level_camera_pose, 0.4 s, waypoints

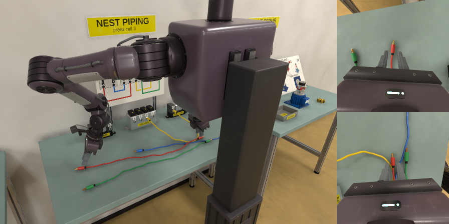R 171 651 1030, 17 93 32, 57 18 -80, 19. L -364 653 801, -41 90 -12, -28 0 96, 27. Base. Camera 702, 0 46 89, 100 -1 0
R543663508517593532557518420019 L409663450459590488472500596027 B500500500

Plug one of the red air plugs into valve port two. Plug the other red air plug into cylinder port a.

R544670510517593532557518420019 L406670450459591488472500596027
